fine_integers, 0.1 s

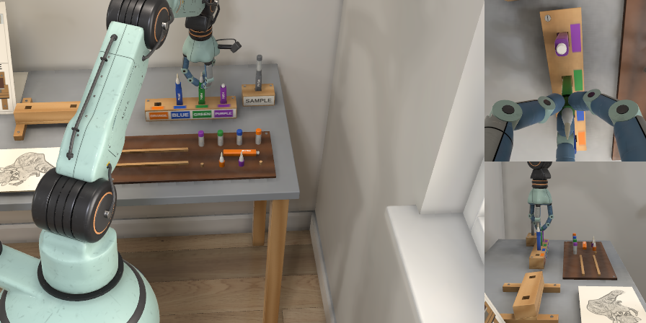R 602 66 911, 1 1 -100, -99 13 -1, 7, tips 0 -10 145, 11 6 145, -11 7 145. Base. Camera -658 -606 2015, 65 29 -70, 41 -91 1
60172,6559,91128,-20710,23498,24,735,0,-958,14496,1088,623,14531,-1106,666,14508,0,0,0

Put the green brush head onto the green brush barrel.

60166,6557,90028,-20743,23530,68,874,0,828,13434,-1232,-627,12927,1259,-740,12828,2,-3,0
